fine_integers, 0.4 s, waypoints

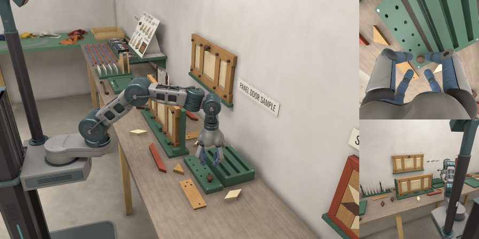R 668 -255 127, 3 -1 -100, 35 -94 2, 48, tips 0 -34 157, 33 0 158, 0 33 158, -34 0 157. Base. Camera 242 -1198 888, 26 84 -49, 96 -28 2
66787,-25541,12655,30823,5498,441,4793,0,-3370,15722,3305,0,15769,0,3323,15756,-3350,0,15731,0,0,0

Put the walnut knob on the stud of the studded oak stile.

66753,-27896,8246,30484,7616,6,4800,0,-3344,15764,3336,0,15735,0,3332,15751,-3300,0,15723,-1,0,1
